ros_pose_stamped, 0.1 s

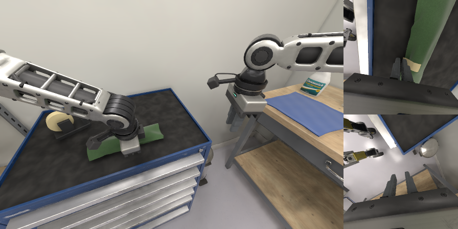R 410 -189 122, 0 0 -100, 100 0 0, 24. L 397 135 22, 25 9 -97, 91 33 26, 6. Base. Head 0 40. Camera 125 0 402, 77 0 -64, 0 -100 0
right_pose: {position: {x: 0.4101, y: -0.1893, z: 0.1218}, orientation: {x: -0.707, y: -0.707, z: 0.003, w: 0.000}}
right_gripper: {position: 0.0238}
left_pose: {position: {x: 0.3970, y: 0.1348, z: 0.0222}, orientation: {x: 0.569, y: 0.812, z: 0.107, w: 0.077}}
left_gripper: {position: 0.0055}
base: {forward: 0.0000, left: 0.0000, turn_left: 0.000}
head: {pan: 0.000, tilt: 0.699}

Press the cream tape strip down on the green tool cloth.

right_pose: {position: {x: 0.4102, y: -0.1893, z: 0.1218}, orientation: {x: -0.707, y: -0.707, z: 0.003, w: 0.000}}
left_pose: {position: {x: 0.3972, y: 0.1348, z: 0.0231}, orientation: {x: 0.568, y: 0.812, z: 0.107, w: 0.076}}
left_gripper: {position: 0.0078}
